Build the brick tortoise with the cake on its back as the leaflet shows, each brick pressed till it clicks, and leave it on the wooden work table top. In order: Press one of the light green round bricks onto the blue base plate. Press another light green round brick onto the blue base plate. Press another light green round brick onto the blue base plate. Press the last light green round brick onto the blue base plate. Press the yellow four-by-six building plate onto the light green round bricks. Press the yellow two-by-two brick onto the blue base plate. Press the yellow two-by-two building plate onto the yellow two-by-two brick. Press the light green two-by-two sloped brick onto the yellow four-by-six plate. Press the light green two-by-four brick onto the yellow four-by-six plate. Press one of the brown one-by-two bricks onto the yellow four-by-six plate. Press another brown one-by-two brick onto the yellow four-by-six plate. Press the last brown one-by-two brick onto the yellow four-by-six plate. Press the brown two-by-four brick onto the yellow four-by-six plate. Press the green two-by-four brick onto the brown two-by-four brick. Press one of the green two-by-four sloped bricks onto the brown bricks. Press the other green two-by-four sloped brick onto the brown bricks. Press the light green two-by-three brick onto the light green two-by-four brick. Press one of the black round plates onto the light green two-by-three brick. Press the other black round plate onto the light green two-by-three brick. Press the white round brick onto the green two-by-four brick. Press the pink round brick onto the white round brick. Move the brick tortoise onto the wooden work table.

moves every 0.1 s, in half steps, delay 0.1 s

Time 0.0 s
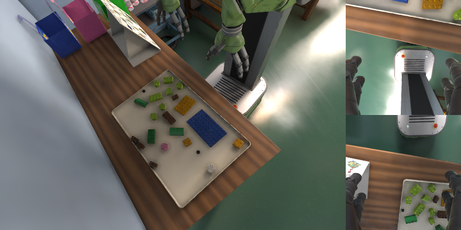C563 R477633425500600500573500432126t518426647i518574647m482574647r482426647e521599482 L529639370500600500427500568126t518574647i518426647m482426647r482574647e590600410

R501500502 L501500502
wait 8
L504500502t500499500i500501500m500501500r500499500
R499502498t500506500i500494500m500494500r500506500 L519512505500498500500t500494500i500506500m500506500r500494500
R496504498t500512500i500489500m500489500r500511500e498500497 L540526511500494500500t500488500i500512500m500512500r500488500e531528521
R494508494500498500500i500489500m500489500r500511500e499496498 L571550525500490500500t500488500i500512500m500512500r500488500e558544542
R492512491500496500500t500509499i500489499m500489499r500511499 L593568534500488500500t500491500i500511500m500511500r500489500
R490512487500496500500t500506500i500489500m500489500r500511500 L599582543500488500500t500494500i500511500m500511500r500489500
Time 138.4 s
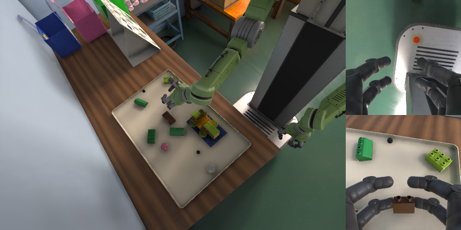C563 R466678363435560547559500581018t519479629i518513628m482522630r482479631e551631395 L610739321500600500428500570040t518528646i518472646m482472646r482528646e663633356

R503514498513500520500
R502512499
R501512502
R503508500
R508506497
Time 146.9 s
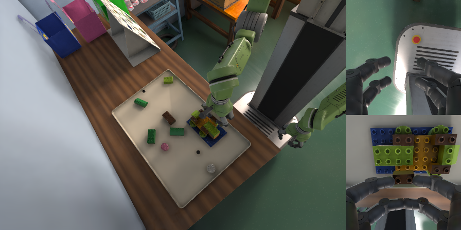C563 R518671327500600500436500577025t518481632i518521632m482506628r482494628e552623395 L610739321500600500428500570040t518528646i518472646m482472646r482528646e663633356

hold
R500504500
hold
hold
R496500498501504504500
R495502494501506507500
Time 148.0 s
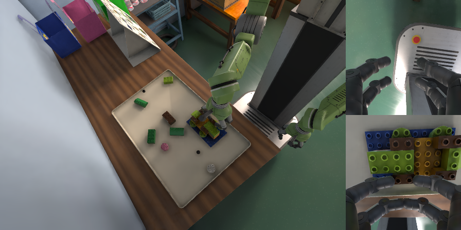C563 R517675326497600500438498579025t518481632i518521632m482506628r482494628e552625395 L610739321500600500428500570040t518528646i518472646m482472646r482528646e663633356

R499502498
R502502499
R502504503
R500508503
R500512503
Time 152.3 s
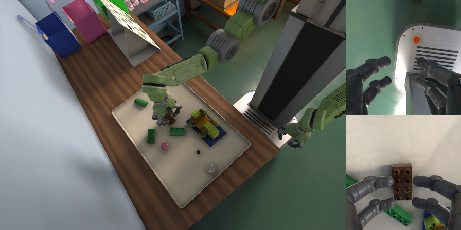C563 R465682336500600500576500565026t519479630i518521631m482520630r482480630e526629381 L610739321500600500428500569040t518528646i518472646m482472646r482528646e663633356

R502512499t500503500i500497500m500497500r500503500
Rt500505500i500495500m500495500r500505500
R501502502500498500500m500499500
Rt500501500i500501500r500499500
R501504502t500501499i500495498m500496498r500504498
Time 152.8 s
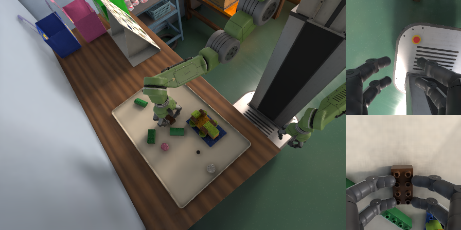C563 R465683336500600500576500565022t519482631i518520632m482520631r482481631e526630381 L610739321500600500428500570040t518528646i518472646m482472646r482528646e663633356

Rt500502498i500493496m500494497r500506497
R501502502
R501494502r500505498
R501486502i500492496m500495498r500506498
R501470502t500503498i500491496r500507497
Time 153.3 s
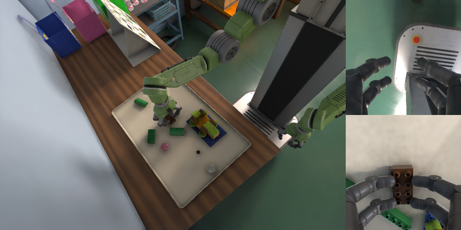C563 R465682336500600500576500565022t519482630i518519631m482517630r482481630e526630382 L610739321500600500428500569040t518528646i518472646m482472646r482528646e663633356

R503456500500504500500m500495498
R515440493500516500500
R530436486500534500500t500504498r500508497
R549446479500558500500t500505498i500490495m500493497r500509496
R567466472502578499500t500506497i500489494r500510495
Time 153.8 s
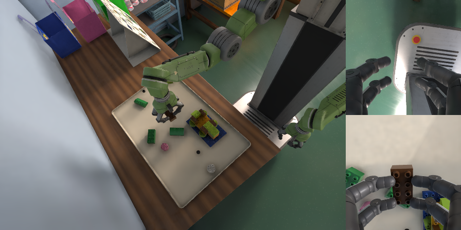C563 R471669334499600499589501545022t519482630i518519631m482517630r482481630e529626381 L610739321500600500428500569040t518528646i518472646m482472646r482528646e663633356

R576484473500588497500i500488494m500492496r500511495e534504501
R577494475500590497500e537504504
R578498479502590499500e540498512 Le499500498
R576500483500590500500e538498513
R574500487499588498500e536494517 Le500502500
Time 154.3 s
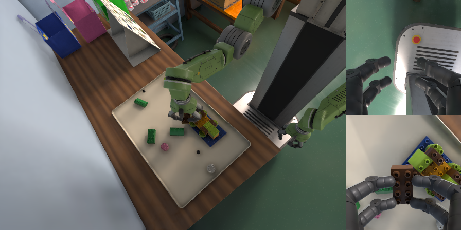C563 R491666328499600500594501467022t519482630i518519631m482517630r482481630e539627383 L610739321500600500428500570040t518528646i518472646m482472646r482528646e663633356

R571500490499584498500e531496516
R556508494500570497500e524502514
R539514497500550497500e516508510
R520510499499526498500
R507504499500508500500
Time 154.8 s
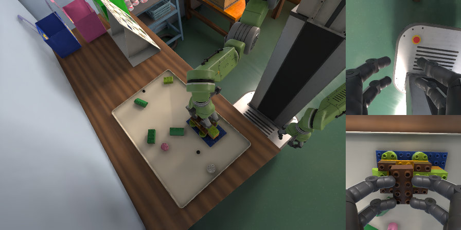C563 R503668326500600500564500423022t519482630i518519631m482517630r482481630e545628387 L610739321500600500428500569040t518528646i518472646m482472646r482528646e663633356

Rt499505498i500490495m500494497r500509496
Rt499503498i500491496m500495498r500508497
hold
hold
R498498501
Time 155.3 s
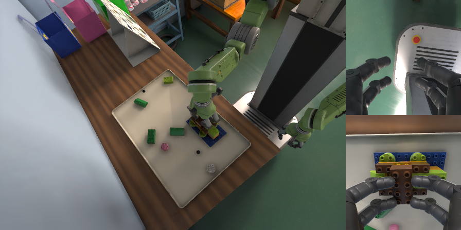C563 R503668326500600500563500423021t518481630i518519631m482517630r482482631e545628387 L610739321500600500428500570040t518528646i518472646m482472646r482528646e663633356

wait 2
R498500501t501505498r500508496
Rm500494497
Ri500491496
R502502499504502505500t500503498i500492496m500495498r500507496
R503504498511508517500
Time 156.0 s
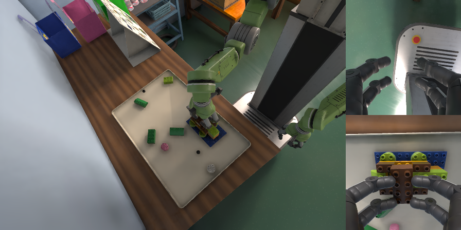C563 R503668326500600500563501423021t519482630i518519631m482517630r482482631e545628386 L610739321500600500428500570040t518528646i518472646m482472646r482528646e663633356

R505506496515510522500
R505508496512506516500
R502508499506502508500
R500506500502500503500
R500502500
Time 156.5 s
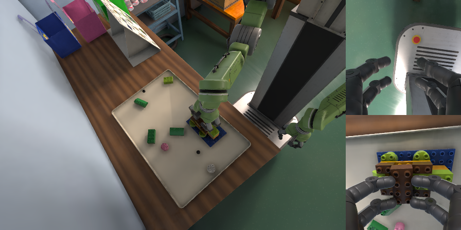C563 R503670325487599510558516420021t519482630i518519631m482517630r482482630e546628385 L610739321500600500428500570040t518528646i518472646m482472646r482528646e663633356

R503502498
R503502498498500497500t500504498i500491495m500494497r500508496
R500502500491500492500
R497502505486500488500
R495504507486500488500
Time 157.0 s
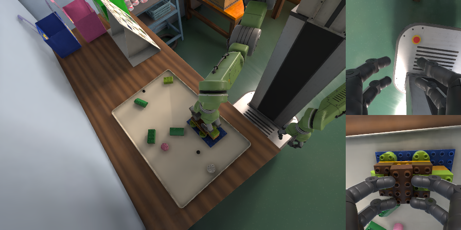C563 R504671325491599506559510420021t519482630i518519631m482517630r482482630e546630386 L610739321500600500428500570040t518528646i518472646m482472646r482528646e663633356

R497506505489500493500i500490495m500493497r500509496
R498510504495500497500t500505498
R500512503
R501512502i500489495
R501508502r500510495
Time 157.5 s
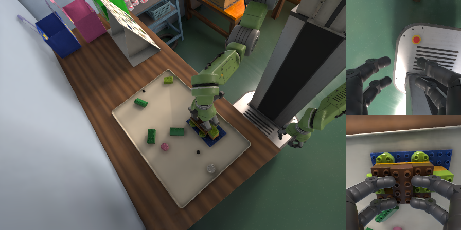C563 R503674326496600500559502419021t519482630i518519631m482517630r482482630e546632388 L610739321500600500428500569040t518528646i518472646m482472646r482528646e663633356

R500504500t500505497m500492496
Ri500489494r500511494
R501504502
R501506502
R501512502
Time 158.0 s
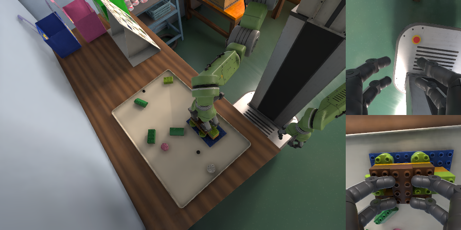C563 R503674326496600500559502419021t519482630i518519630m482517629r482481630e546632388 L610739321500600500428500570040t518528646i518472646m482472646r482528646e663633356

R498514501
hold
hold
hold
R500506503t500503499i500494498m500496499r500506498
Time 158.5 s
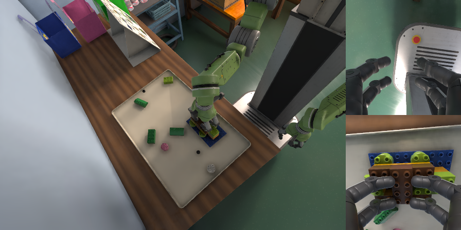C563 R503674325496600499559502419021t519481630i518519629m482517629r482481630e546632388 L610739321500600500428500570040t518528646i518472646m482472646r482528646e663633356

R500498503t500500499i500500501m500499500r500501500
R500488500t500499500i500502501m500499499
R500484500t500499500m500499499
R501488502m500500499
Rt500500501i500501501m500502501
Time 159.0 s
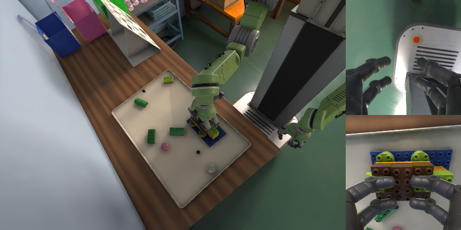C563 R503673326496600500559502420020t519481629i518518629m482516629r482482630e546631388 L610739321500600500428500569040t518528646i518472646m482472646r482528646e663633356

R500498500r500499500
Rt500503501i500499501m500499502r500502501
Rt500505500i500496500m500496501r500504500
Rt500505500i500495500
Rt500504500i500495500m500495500r500505500
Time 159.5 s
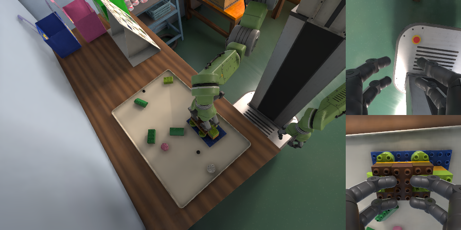C563 R503672326496600500559502419014t519486630i518516630m482515631r482484630e546631388 L610739321500600500428500570040t518528646i518472646m482472646r482528646e663633356

Rt500503500i500495500m500495500r500505500
Rt500503500i500495500m500495500r500505500
Rt500503500i500495500m500495500r500505500
Rt500503500i500495500m500495500r500505500
Rt500503500i500495500m500495500r500505500
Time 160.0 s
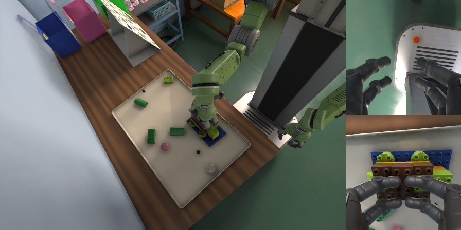C563 R503672326496600500559502419003t519490630i518509630m482508631r482491631e546631388 L610739321500600500428500570040t518528646i518472646m482472646r482528646e663633356

Rt500504500i500495500m500496500r500505500
Rt500504500
R501504502t500502500i500499500m500499499r500501499
R500510500t500502498i500496497m500495497r500505497
R500516500t500502498i500495497m500494497
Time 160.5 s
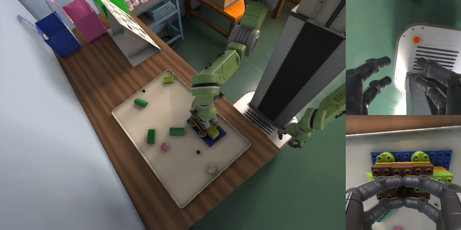C563 R503673325496600500559502419000t519493630i518505630m482506631r482494631e546632388 L610739321500600500428500570040t518528646i518472646m482472646r482528646e663633356

R500520503
R500524503t500504498i500493497m500492496r500508496
R500532503t500506497i500490495m500488494r500512494
R501538504
R501538504i500490496r500512494
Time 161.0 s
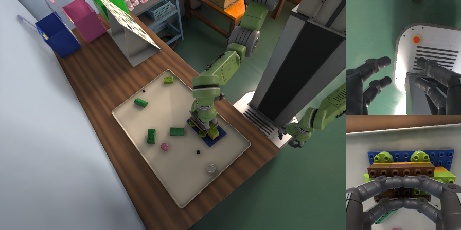C563 R503675325495600499559502419000t519493628i518504628m482505629r482494630e546633388 L610739321500600500428500570040t518528646i518472646m482472646r482528646e663633356

R499538506
R499538506
hold
hold
R499518506
R499502506
